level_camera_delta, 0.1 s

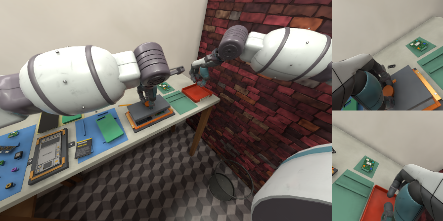R 169 339 555, 0 100 -1, -43 1 90, 4, tips 24 40 133, 27 76 135, 8 54 93. L -81 349 404, 0 100 1, 54 0 -84, 25, tips 21 -37 153, 34 -82 154, 8 -82 154. Base. Camera 429, 0 70 71, 100 0 0

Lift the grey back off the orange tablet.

R500500500t500500500i500500500m500500500 L489494492501501500485t502476492i498511497m501511496
